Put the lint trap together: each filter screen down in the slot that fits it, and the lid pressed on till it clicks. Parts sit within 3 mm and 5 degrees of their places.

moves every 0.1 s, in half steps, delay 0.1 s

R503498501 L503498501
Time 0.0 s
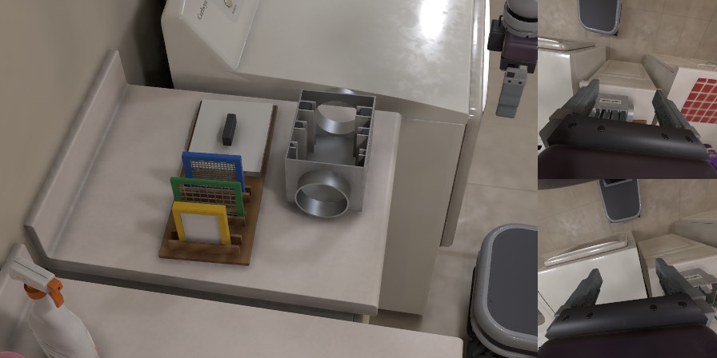C550 R614710543500600500474500403094e659605567 L586709467500600500474500403094e635604481

B501503496
B502510487
R500500500 B504521475
B506531463
B509539452
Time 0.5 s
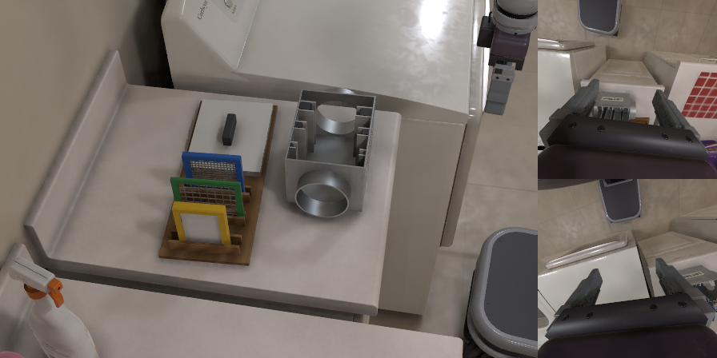C550 R613710543500600500469500405094e658605563 L580708468499600499469499405094e631604479

B511547443
B513553436
B515557430
B515559427
L497500503 B515559427
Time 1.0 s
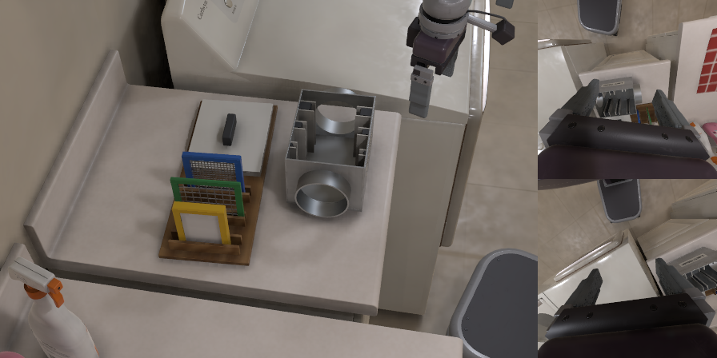C550 R602710533500600500447500415094e652605545 L552709468499600500447500415094e606604469

B515558428
B514555432
B513551437
B511545445
B508538454
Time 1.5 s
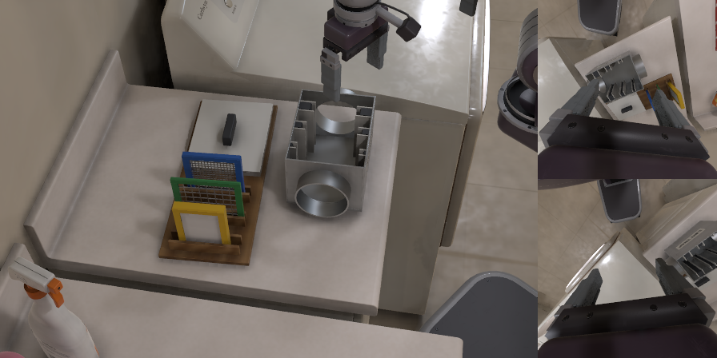C550 R588710528501600500427501432094e640605526 L523709478500600500427500432094e575604465

B506528465
B504519477
B502509490
hold
hold
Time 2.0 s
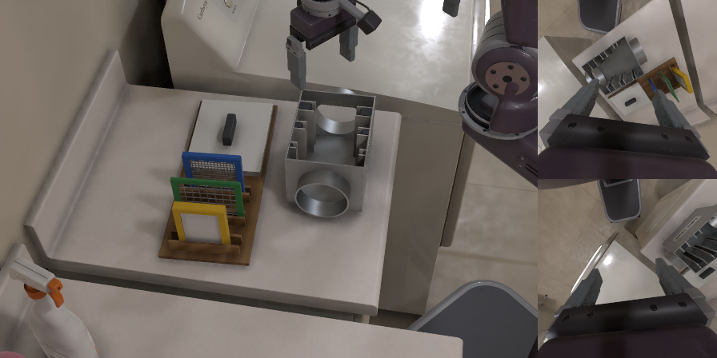C550 R583710528501600500421501439094e633605519 L513709484500600500420500439094e562604465

hold
hold
hold
hold
hold
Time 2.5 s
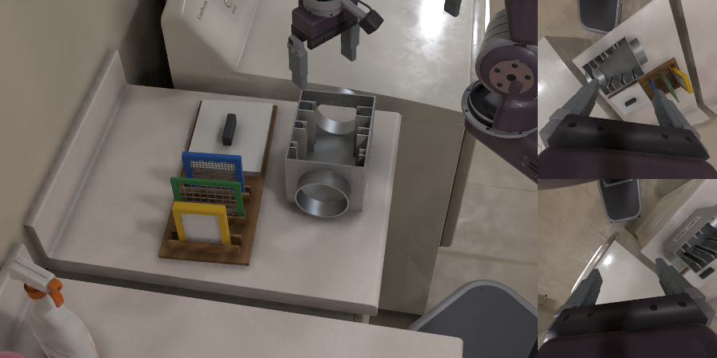C550 R583710527501600500421501439094e633605519 L514709484500600500421500439094e562604465

hold
L480514500500490500460
L451532498500480500460
L430544497500474500460
L419552495500468500481
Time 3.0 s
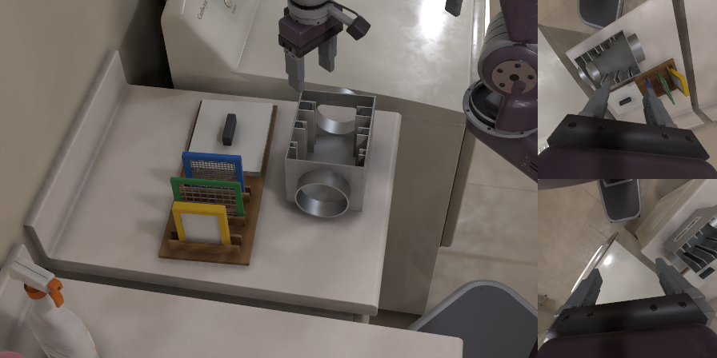C550 R583710528500600500421500439094e633605519 L507713484500600500427500432054e555606467

L415556497499466503500
L417554496499466503500
L417554496499466503500
L417554496499466503500
L417554496499466503500
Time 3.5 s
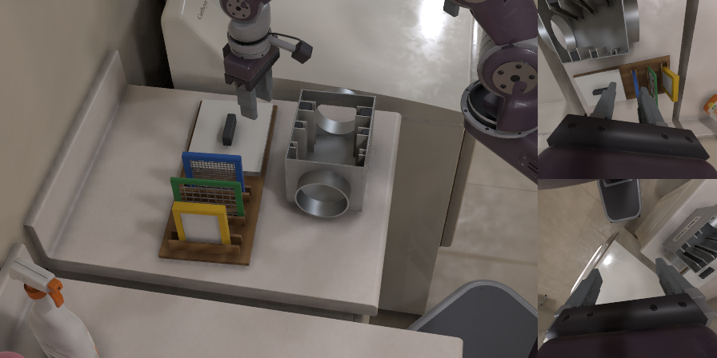C550 R583710528501600500421500439094e633605519 L483729483501600499452500412039e532620471

L419556495500466504500
L428562498500468504500
L446566496501470502500
L468558497501476502500
L488544499500484504500
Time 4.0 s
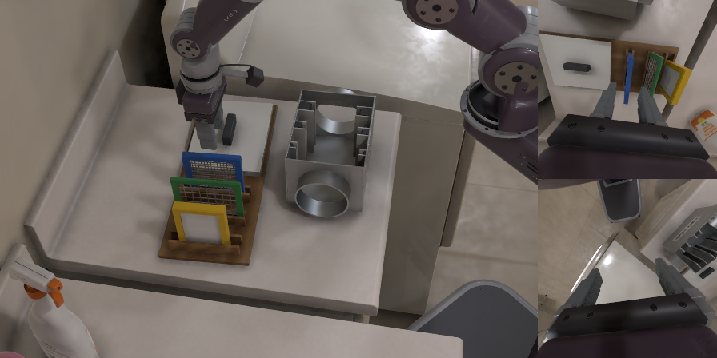C550 R583710528501600500421501439094e633605519 L464746481501600499481500402039e515641472

L500522500500492504500
L504504500
hold
L502498499500500500500
hold
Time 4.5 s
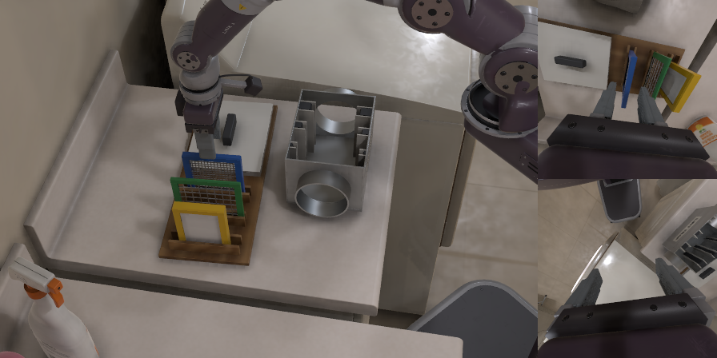C550 R583710528501600500421501439094e633605519 L463751482500600499486499401039e513645472

hold
hold
hold
L504496500
L506494499
hold
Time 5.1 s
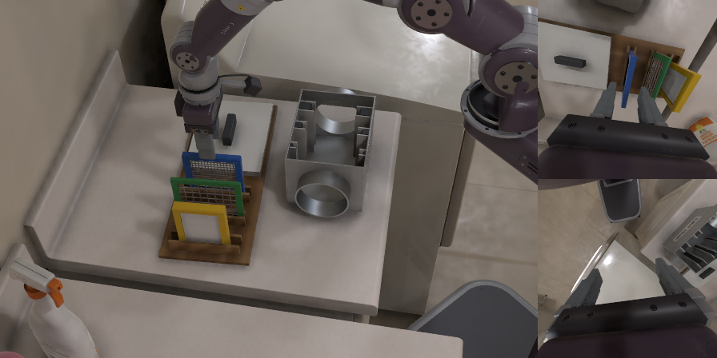C550 R583710528501600500421501439094e633605519 L463751482500600499486499401039e513646472

hold
hold
L502520499
L502542499501500502500
L502554499
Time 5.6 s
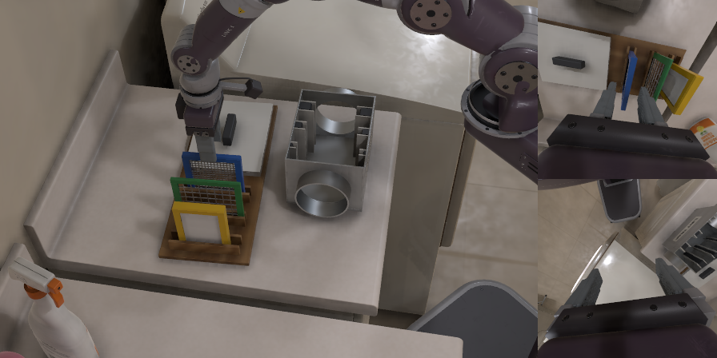C550 R583710528501600500421501439094e633605519 L463754481500600499486499401039e512647472

L502556499
L504546498
L504532498
L504514498
hold
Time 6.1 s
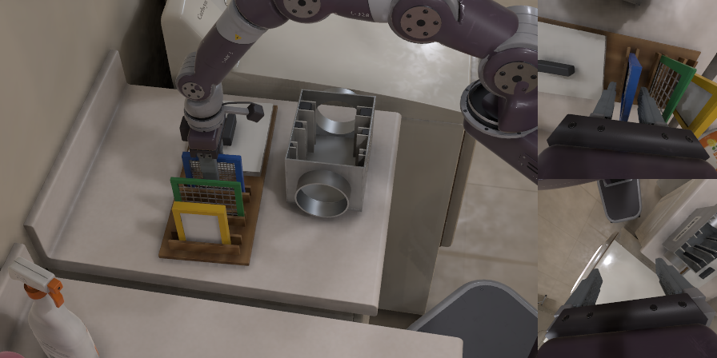C550 R583710528501600500421501439094e633605519 L463767481500600500486500401039e509657473

hold
L503498501500500500461
L503498501
hold
hold
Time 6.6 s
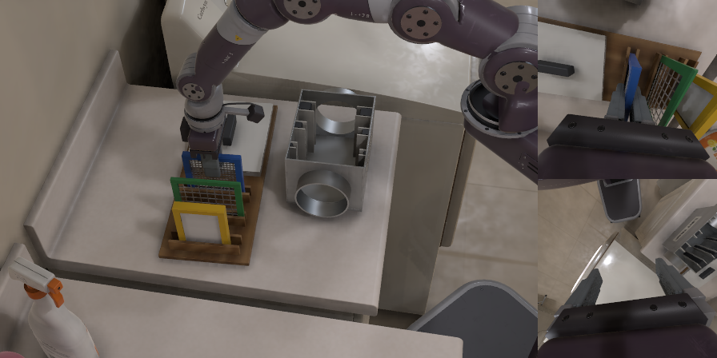C550 R583710528501600500421501439094e633605519 L463767481500600500486500401015e509657473

L504492498
L504468498
L502442499
L504418500
L504402500
L504394500
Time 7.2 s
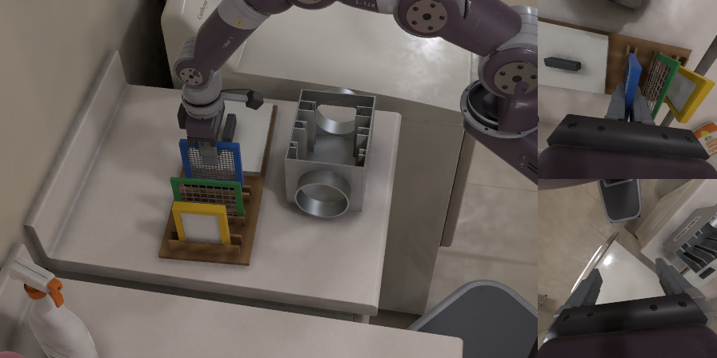C550 R583710528501600500421501439094e633605519 L463756481499600500486500401015e512648472

L510394502
L529398506
L554414513
L582442520
L599470525499502498500
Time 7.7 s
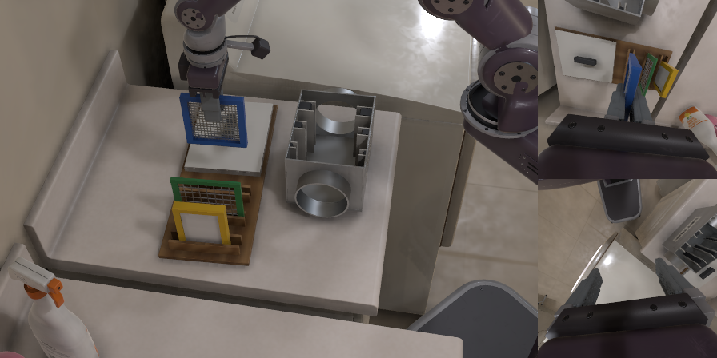C550 R583710528501600500421501439094e633605519 L468729483498600500486500401015e524629471

L607488528501504497500
L609496527501504497500
L609498527
L609498527499504498500
L608498525
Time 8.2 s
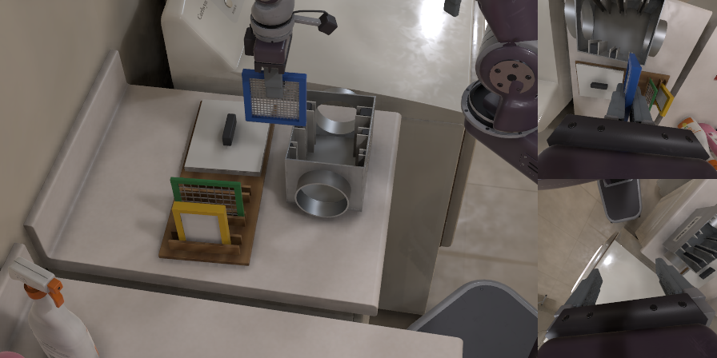C550 R583710528501600500421501439094e633605519 L496725490498600500484500401015e541616474

L601500524501502497500
L576508518501502497500
L549514511
L522510505
L507502501
